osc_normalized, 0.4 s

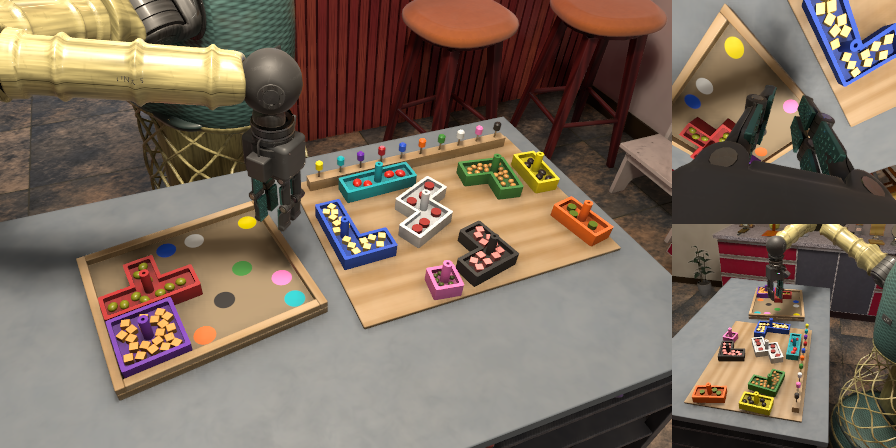R 597 -341 134, -1 -1 -100, 97 23 -1, 32. Base. Camera 1127 -778 748, -49 53 -69, 73 69 2

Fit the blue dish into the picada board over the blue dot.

[0.234, 0.542, -0.086, 0.000, -0.003, 0.043, 0.43, 0.000, 0.000, 0.000]
